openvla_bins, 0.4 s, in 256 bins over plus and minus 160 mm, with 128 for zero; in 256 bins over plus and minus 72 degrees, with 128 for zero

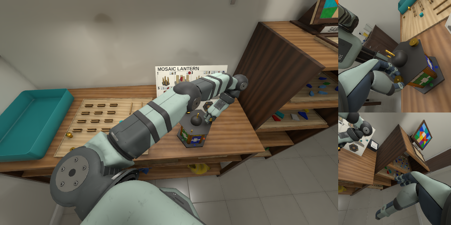R 402 94 256, 1 60 80, 55 -67 50, 81, tips 13 -10 103, 18 89 104, 3 90 105, -11 90 102. L 202 29 626, 1 62 79, 78 -50 38, 17, tips 13 -24 104, 20 -53 104, 5 -55 105, -8 -36 47. Base. Head 33 53. Camera 684, 0 -60 -80

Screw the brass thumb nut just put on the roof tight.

128 128 128 128 128 128 255 128 128 128 128 128 128 128 128 128 128 128 128 129 127 129 128 171 184 8 128 128 128 128 128 128 128 128 128 128 128 128 128 128 128 128 128
